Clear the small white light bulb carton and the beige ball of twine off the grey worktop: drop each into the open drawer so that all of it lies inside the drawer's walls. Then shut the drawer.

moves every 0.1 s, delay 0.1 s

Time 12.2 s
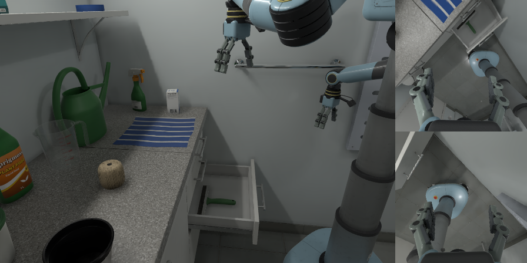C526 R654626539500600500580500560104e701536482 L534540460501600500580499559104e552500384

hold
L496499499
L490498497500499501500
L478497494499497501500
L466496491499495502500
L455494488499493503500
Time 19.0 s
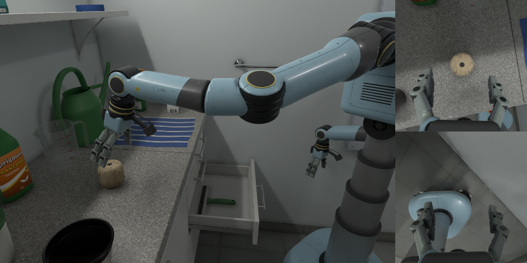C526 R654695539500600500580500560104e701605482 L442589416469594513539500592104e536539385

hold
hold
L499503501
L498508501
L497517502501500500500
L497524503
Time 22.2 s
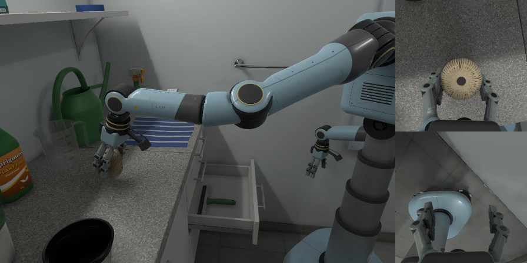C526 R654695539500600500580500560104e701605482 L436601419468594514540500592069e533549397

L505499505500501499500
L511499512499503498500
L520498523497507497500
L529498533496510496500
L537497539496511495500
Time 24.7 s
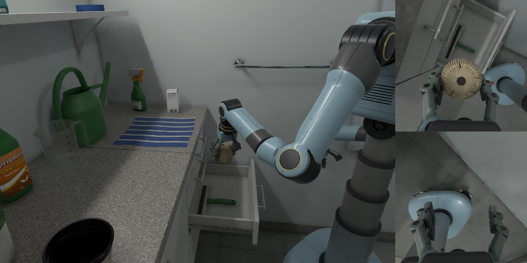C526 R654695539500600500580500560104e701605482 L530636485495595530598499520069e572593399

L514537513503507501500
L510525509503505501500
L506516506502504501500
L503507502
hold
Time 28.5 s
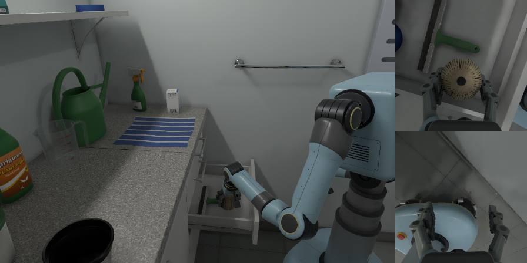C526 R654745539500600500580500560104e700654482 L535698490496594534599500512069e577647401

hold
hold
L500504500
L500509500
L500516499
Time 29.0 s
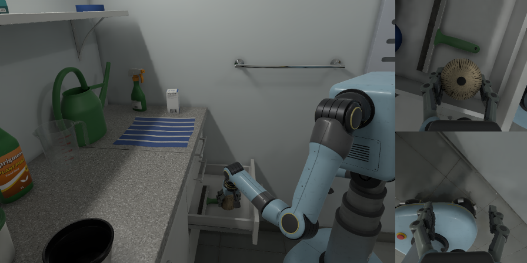C526 R654745539500600500580500560104e700654482 L535700490496594534599500512069e578647402

L501521499
L501524499
L501523499
L500518499
L500513499
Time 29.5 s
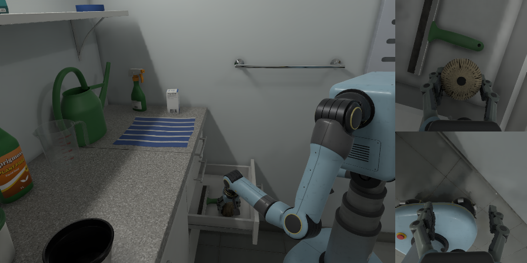C526 R654745539500600500580500560104e700654482 L535710490497594534599499512069e582649404

L500508500
L500505500500500501518
hold
hold
hold
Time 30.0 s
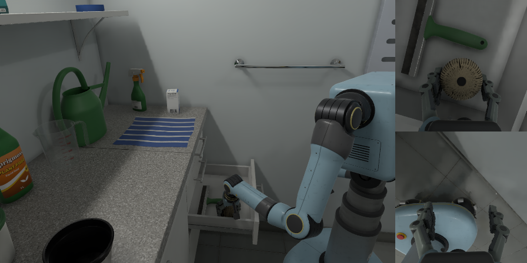C526 R654745539500600500580500560104e700654482 L535714490496594534599500512087e583650405

hold
hold
L501492499
L501483498
L501469497
L500459497
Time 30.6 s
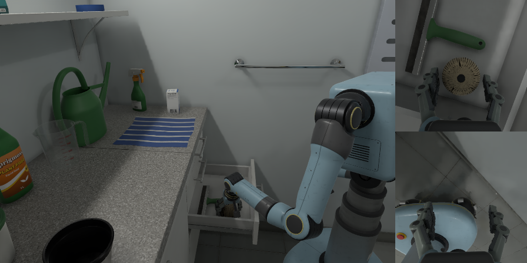C526 R654745539500600500580500560104e700654482 L535707489496594534599500512088e581648402

L500448501501500500500
L500443506502501499500
L500442513503502500500
L499442518504502500500
L499443521504502500500
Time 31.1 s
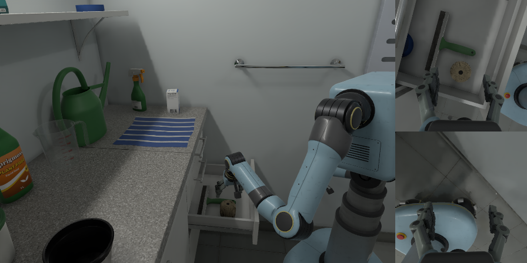C526 R654745539500600500580500560104e700654482 L535680492495593537599501510088e569642399

L498442522505502501516
L498443523505502501500
L498442524506502501500
L498443524506502501500
L497443523507502501500
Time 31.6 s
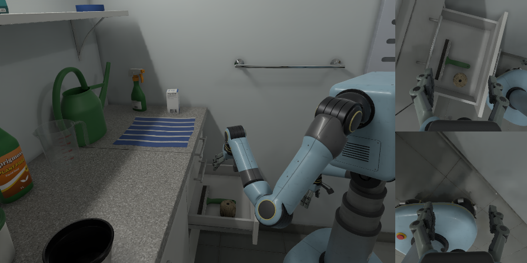C526 R654745539500600500580500560104e700654482 L535652503495589545600502507104e557638409

L496443523507502501500
L494443523508503502500
L492444524508503502500
L488445524508502501500
L484446525508501501500
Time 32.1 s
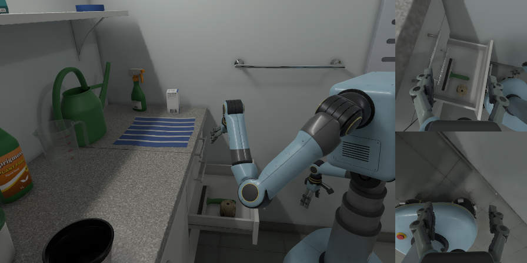C526 R654745539500600500580500560104e700654482 L532624514495583556600504503104e546632426

L479449525508502501500
L472454526508502501500
L465460527508501500500
L458468527508500500500
L453474527508500500500
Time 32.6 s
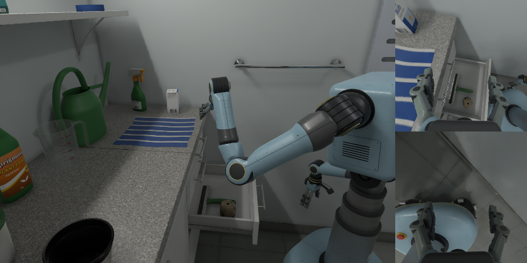C526 R654745539500600500580500560104e700654482 L517602528497575566600503501104e538622444

L450479526508500500500
L449482526507500500500
L447486525507499500500
L447488525507498500500
L446490524508498500500
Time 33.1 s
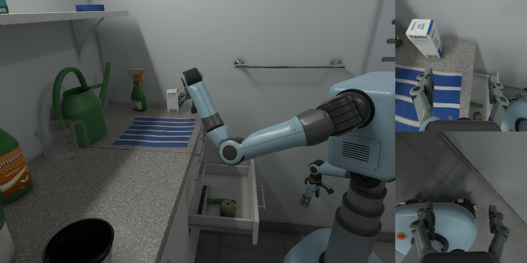C526 R654745539500600500580500560104e700654482 L493593542501566575600500499104e533609457

L448491523507498501500
L454494520506498501500
L463495516505497501500
L474497510504497501500
L484499506503497501500
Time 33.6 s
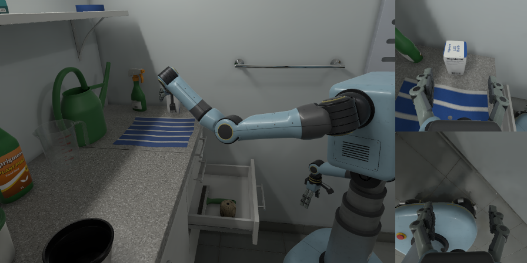C526 R654745539500600500580500560104e700654482 L473589552500559581600499500104e530593466

L492501503
hold
hold
L500500499
hold
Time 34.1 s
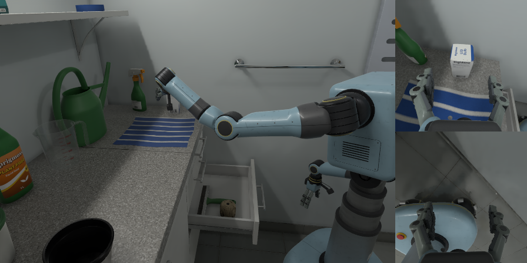C526 R654745539500600500580500560104e700654482 L471589553499558582600499502104e530593466

hold
L500502503
L500505507
L500510514
L499513519
L499516523500500501500
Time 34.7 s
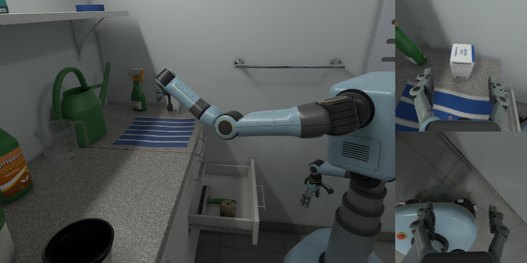C526 R654745539500600500580500560104e700654482 L470592557499557582600499502104e532591469

L499517524500499501500
L499516523
L499514520
L499511516
L499509512500500500472
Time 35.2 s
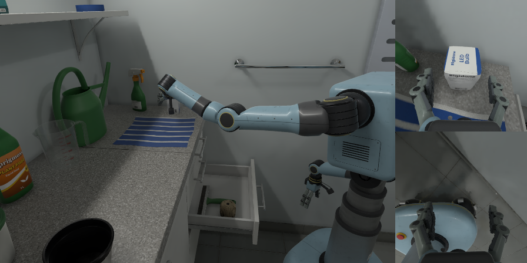C526 R654745539500600500580500560104e700654482 L470600568498557582600500502104e534586476

L500505508
L500503505
L500501502500499501500
hold
hold
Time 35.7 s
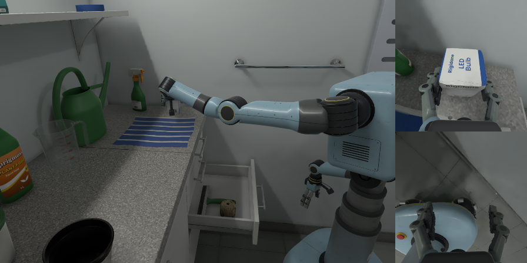C526 R654745539500600500580500560104e700654482 L470602571498557582600500503076e535584478

L500499499500500500476
hold
hold
L500499500
hold
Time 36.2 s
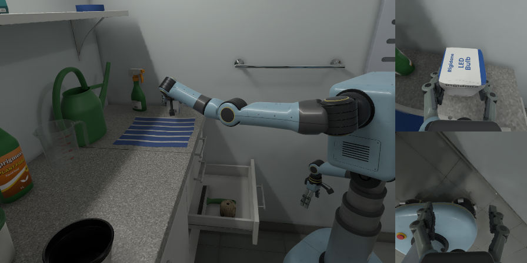C526 R654745539500600500580500560104e700654482 L470602571498557582600500503061e535584478

hold
hold
L500495500
L500489500
L501481500
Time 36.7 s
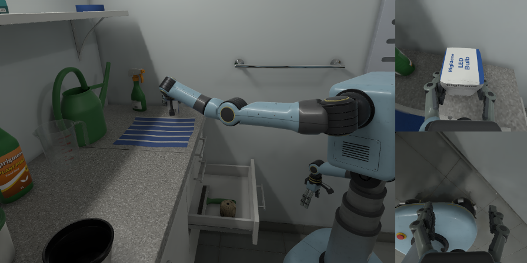C526 R654745539500600500580500560104e700654482 L470601571498557582600500503056e535582478

L501478500
L500479500
L500484500
L500491500
hold
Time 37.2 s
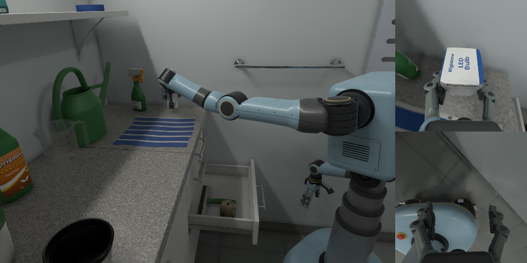C526 R654745539500600500580500560104e700654482 L470593571498557582600500503056e534577478

hold
L504498499500499498500
L508497500499497495500
L515497500498495491500
L522496500498494487500
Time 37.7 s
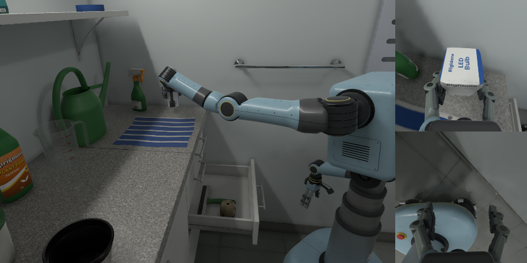C526 R654745539500600500580500560104e700654482 L472592571498559581600496506056e535581479

L529496499497492485500
L532495499497491483500
L535496498497490482500
L537497497497490482500
L537499496497489483500
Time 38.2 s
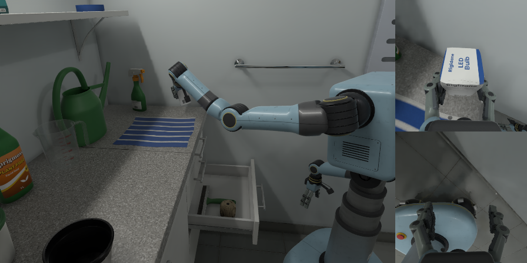C526 R654745539500600500580500560104e700654482 L487590570501563577593471522056e538594479

L538500496497489483500
L538503495497489483500
L538505494497489483500
L538508494497489483500
L537510494497489483500
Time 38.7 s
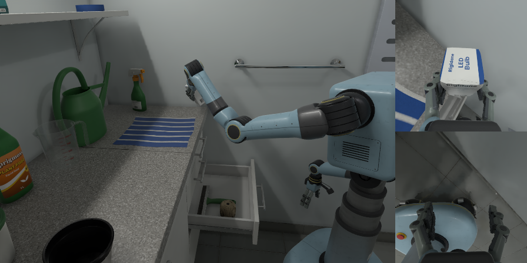C526 R654745539500600500580500560104e700654482 L505591566504567574575449542056e544606479

L536514493496489483500
L535518492496488483500
L533522492496488484500
L531524492495488484500
L529527492495488484500
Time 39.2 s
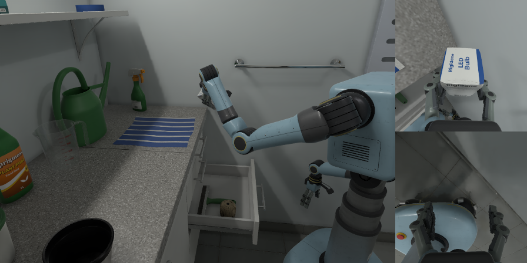C526 R654745539500600500580500560104e700654482 L521600562508571570548436560056e551618477

L528530492495488484500
L525533492495488484500
L522535492494488484500
L519538491494487485500
L517539491494487485500
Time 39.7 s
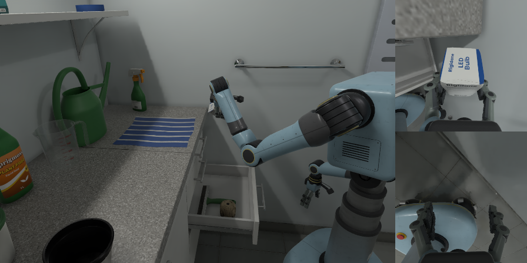C526 R654745539500600500580500560104e700654482 L534616557513575565515434573056e560630473

L514540491493488486500
L512540491493488486500
L511542491493487486500
L510542491493487486500
L509543491492487486500
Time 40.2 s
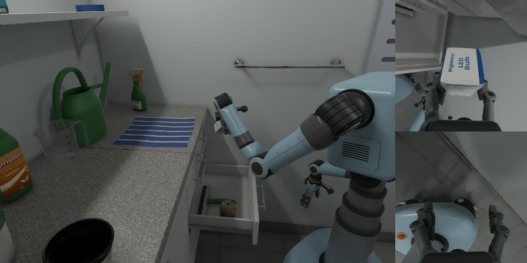C526 R654745539500600500580500560104e700654482 L540636553517579559483443581056e568639466

L508544490492487486500
L508545490493487486500
L507545490493487487500
L507545490492487487500
L507546490492487487500
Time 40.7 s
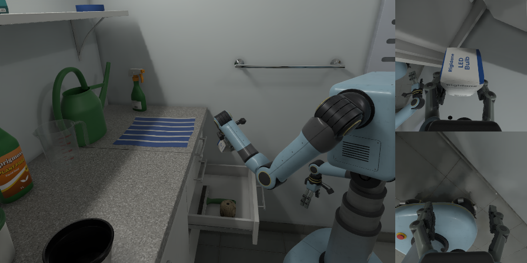C526 R654745539500600500580500560104e700654482 L543659548524582552453463580056e573645459

L507547490492487487500
L507549489492487487500
L506550489492486487500
L506553489493486488500
L505554491494488489500
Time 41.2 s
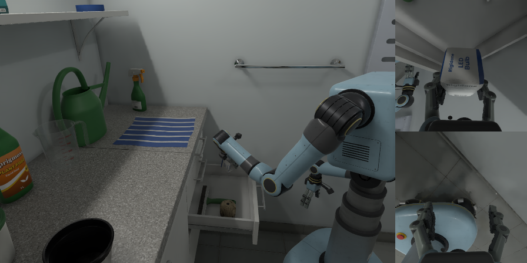C526 R654745539500600500580500560104e700654482 L547684544532583546430488570056e577648454

L505554492495490491500
L503547495
L501538497
L500527499500500501500
L499519500
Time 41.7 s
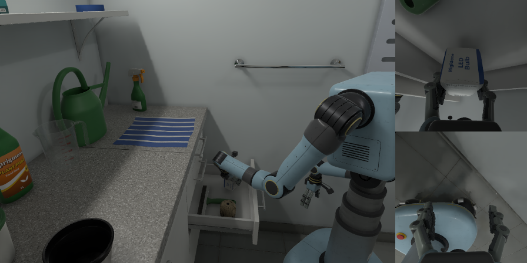C526 R654745539500600500580500560104e700654482 L548707541536582545422500562056e577648454

L500512500
L500507500499500500518
hold
hold
hold
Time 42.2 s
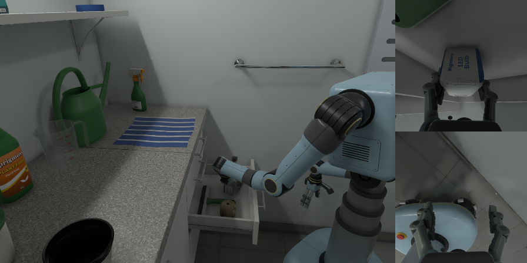C526 R654745539500600500580500560104e700654482 L548712541536582544422500562074e577648455

hold
hold
L499492499
L498483497
L496470496
L496461493
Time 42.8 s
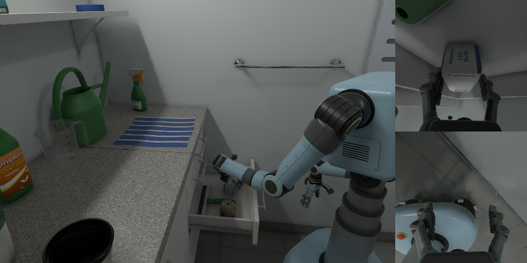C526 R654745539500600500580500560104e700654482 L547706540536582544422500562075e577649453

L501455487501500503500
L510456479502500507500
L521463471503501511500
L527470466504501513460
L532478461504501515460
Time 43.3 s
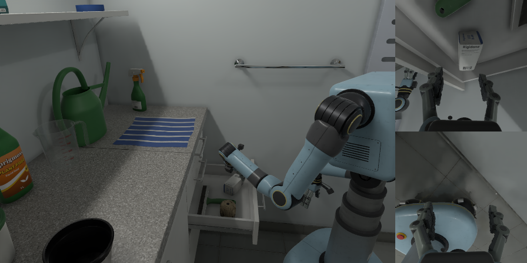C526 R654745539500600500580500560104e700654482 L553687529524584548422487562074e585654437

L534483458504501516460
L535489455504501516460
L535495454504501516460
L533502453503501516460
L531508452503501517473
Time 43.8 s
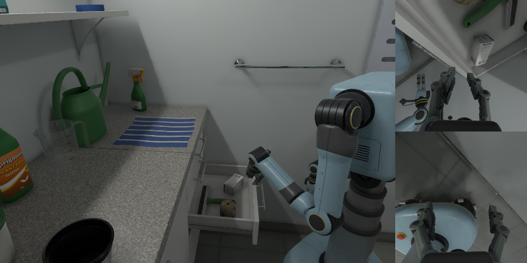C526 R654745539500600500580500560104e700654482 L568682506500584555430461560013e612654410

L527516451502500518500
L524521451501500518500
L519526452500499518500
L514528455500499519500
L508529460500499518500
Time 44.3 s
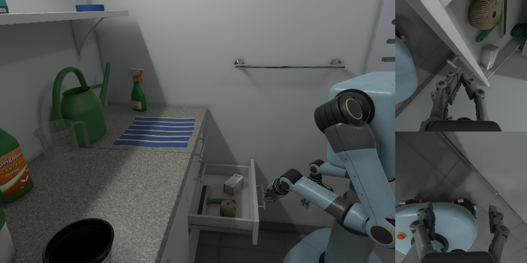C526 R654745539500600500580500560104e700654482 L578693482474578557445440557000e641636387

L503528465500499516500
L494524472500500514500
L487520480500500511500
L481512490500500507500
L478505498
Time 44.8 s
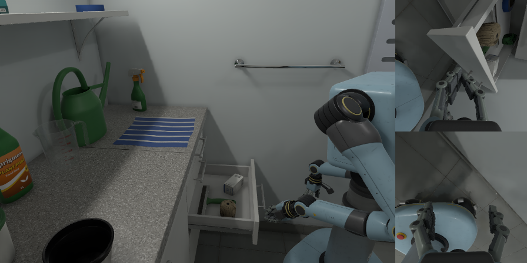C526 R654745539500600500580500560104e700654482 L574703470458570558458429556000e639630378

L479500502
L481499503500499500500
L481499502500498501500
L477500503501497502500
L471500504502497503500
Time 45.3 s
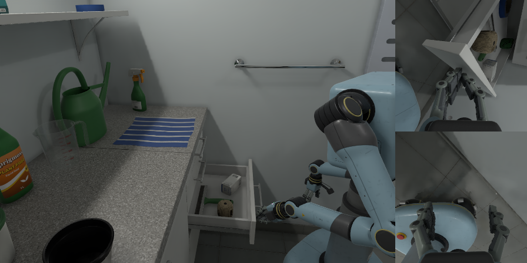C526 R654745539500600500580500560104e700654482 L564703472456569557458428555000e628634376

L467500504503496503500
L461500504503496503500
L459500504503496503500
L457499505503495504500
L458499505503495504500
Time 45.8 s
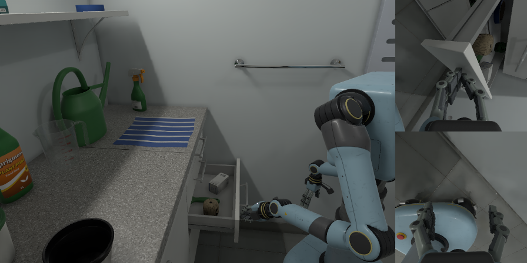C526 R654745539500600500580500560104e700654482 L545704474449564557458423548000e612638377

L458499505503495504500
L458499504503495504500
L457500504504495504500
L458500504503495504500
L458500505503495503500
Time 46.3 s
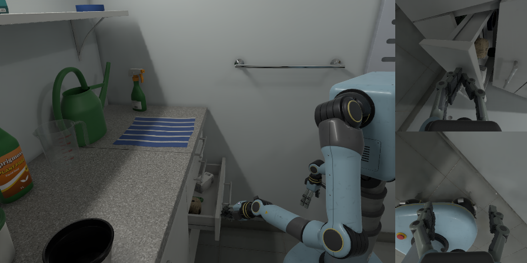C526 R654745539500600500580500560104e700654482 L524703477440557556459418540000e597642382

L459499505503495503500
L460499504503496503500
L463499503503496503500
L467499503502496503500
L472500503502497502500
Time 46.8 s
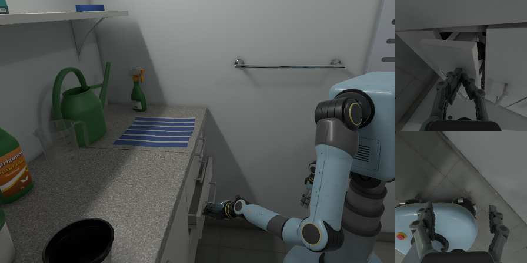C526 R654745539500600500580500560104e700654482 L505703480433551555460414532000e587644389

L478500503501498502500
L482500502
L487499501
L491499500
L496499500
